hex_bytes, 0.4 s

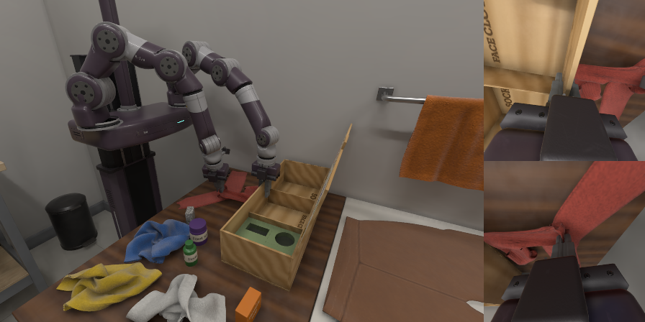R -91 489 817, 10 96 25, -95 2 30, 4. L 85 467 745, -1 100 0, -88 -1 47, 11. Base. Camera 532, 0 41 91, 100 1 0

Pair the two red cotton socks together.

8027FA802800800800F827FD7EB80C800800800FFF800800800
